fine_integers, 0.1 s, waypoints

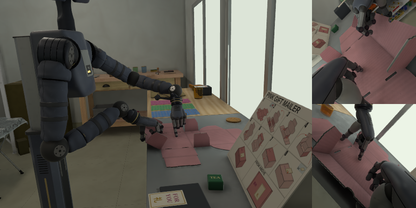R 388 -19 27, 21 7 -97, 93 28 22, 30, tips 17 14 108, 16 76 107, 6 43 74, -10 40 66, -22 39 60. L 506 99 14, 1 -1 -100, 5 100 -1, 65, tips 15 8 124, 15 -99 126, 6 -45 63, -10 -42 56, -22 -41 51. Base. Camera 380 -1100 442, 3 97 -22, 100 -4 -6
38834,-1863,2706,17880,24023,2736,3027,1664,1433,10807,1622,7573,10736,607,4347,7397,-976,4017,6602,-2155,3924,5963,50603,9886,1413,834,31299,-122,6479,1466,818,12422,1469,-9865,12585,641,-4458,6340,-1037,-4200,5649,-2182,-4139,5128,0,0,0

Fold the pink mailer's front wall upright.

39833,-2125,3898,19158,24317,972,910,1701,3041,10396,1852,6323,10277,607,4347,7097,-977,4017,6404,-2056,3924,5663,50553,10127,85,855,31388,29,4980,1492,-220,12689,1484,-9083,12780,641,-4409,6379,-1010,-4182,5645,-2110,-4046,5204,1,0,9
